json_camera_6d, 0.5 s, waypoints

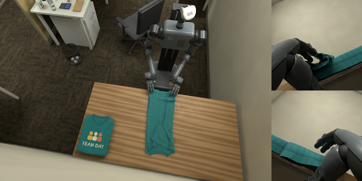R 175 10 1710, 15 99 -8, -6 -7 -100, 77, tips 17 0 124, 28 93 125, 6 94 125, -17 94 121. L 383 40 1695, -46 89 -5, 5 9 99, 78, tips 16 1 123, 28 -94 125, 6 -94 125, -17 -94 121. Base. Camera 1557, 0 -41 -91
{"right": {"position": [0.175, 0.010, 1.710], "rotation": [0.987, -0.153, -0.044, -0.056, -0.074, -0.996], "gripper": 0.077, "thumb": [0.017, 0.000, 0.124], "index": [0.028, 0.093, 0.125], "middle": [0.006, 0.094, 0.125], "ring": [-0.017, 0.094, 0.121]}, "left": {"position": [0.383, 0.040, 1.695], "rotation": [-0.886, -0.456, 0.085, 0.051, 0.087, 0.995], "gripper": 0.078, "thumb": [0.016, 0.001, 0.123], "index": [0.028, -0.094, 0.125], "middle": [0.006, -0.094, 0.125], "ring": [-0.017, -0.094, 0.121]}, "base": [0.000, 0.000, 0.000]}

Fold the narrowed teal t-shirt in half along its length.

{"right": {"position": [0.173, 0.031, 1.700], "rotation": [0.987, -0.152, -0.044, -0.055, -0.074, -0.996], "gripper": 0.077, "thumb": [0.017, 0.000, 0.124], "index": [0.028, 0.094, 0.125], "middle": [0.006, 0.094, 0.125], "ring": [-0.017, 0.094, 0.121]}, "left": {"position": [0.376, 0.060, 1.686], "rotation": [-0.887, -0.454, 0.090, 0.058, 0.083, 0.995], "gripper": 0.078, "thumb": [0.017, 0.000, 0.124], "index": [0.028, -0.093, 0.125], "middle": [0.006, -0.094, 0.125], "ring": [-0.017, -0.094, 0.121]}, "base": [0.000, 0.000, 0.000]}
